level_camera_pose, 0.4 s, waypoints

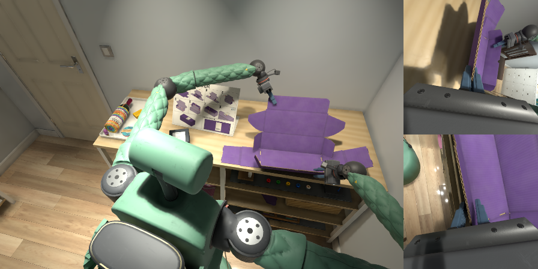R 516 1027 639, -34 80 49, 17 -47 87, 22. L 346 836 987, 46 74 -49, -17 -47 -87, 2. Base. Camera 1902, -5 74 68, 100 7 0
R629757410466580549517453587022 L586709497546574451483453413002 B500500500

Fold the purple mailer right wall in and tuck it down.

R635743402466580550517453587036 L587709497546574451483453413000
